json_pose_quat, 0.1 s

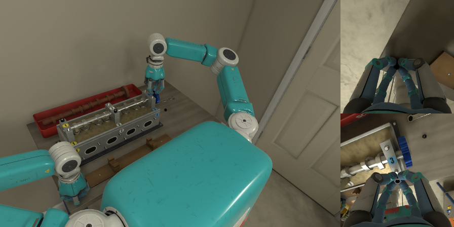R 465 -226 190, 0 0 -100, -91 -42 0, 10, tips 0 -10 123, 11 0 123, 0 14 122, -12 0 123. L 302 223 12, 1 0 -100, 96 -27 0, 10, tips 0 11 123, 12 0 123, 0 -12 123, -12 0 123. Base. Camera -132 300 732, 52 -57 -64, -66 -74 12
{"right": {"position": [0.465, -0.226, 0.190], "rotation": [0.002, 0.841, -0.541, 0.000], "gripper": 0.010, "thumb": [0.000, -0.010, 0.123], "index": [0.011, 0.000, 0.123], "middle": [0.000, 0.014, 0.122], "ring": [-0.012, 0.000, 0.123]}, "left": {"position": [0.302, 0.223, 0.012], "rotation": [0.000, 0.797, 0.604, 0.003], "gripper": 0.010, "thumb": [0.000, 0.011, 0.123], "index": [0.012, 0.000, 0.123], "middle": [0.000, -0.012, 0.123], "ring": [-0.012, 0.000, 0.123]}, "base": [0.000, 0.000, 0.000]}

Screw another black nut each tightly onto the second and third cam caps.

{"right": {"gripper": 0.000, "thumb": [0.000, -0.006, 0.121], "index": [0.004, 0.001, 0.120], "middle": [0.000, 0.008, 0.120], "ring": [-0.006, 0.001, 0.120]}, "left": {"position": [0.303, 0.222, 0.022], "rotation": [0.000, 0.797, 0.604, 0.004], "gripper": 0.000, "thumb": [0.000, 0.007, 0.120], "index": [0.006, 0.000, 0.120], "middle": [0.000, -0.004, 0.119], "ring": [-0.005, 0.000, 0.119]}}
